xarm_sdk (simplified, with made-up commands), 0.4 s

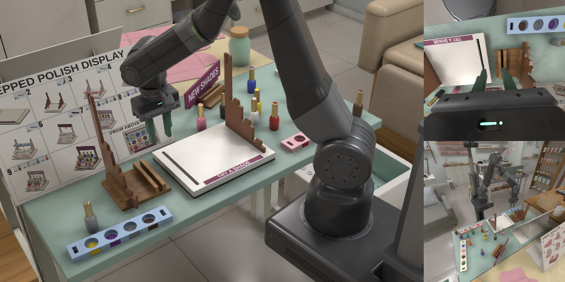R 495 166 176, -1 -3 -100, 14 99 -3, 34. Base. Camera -408 765 921, 62 -53 -58, -67 -74 -3
arm.set_servo_cartesian([495.2, 165.7, 176.1, -178.2, -0.1, 172.0])
arm.set_gripper_position(261)
base.move(0.0, 0.0, 0.0)

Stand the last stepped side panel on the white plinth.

arm.set_servo_cartesian([514.6, 253.8, 140.3, -178.1, -0.1, 171.5])
base.move(-0.1, -0.1, 0.0)
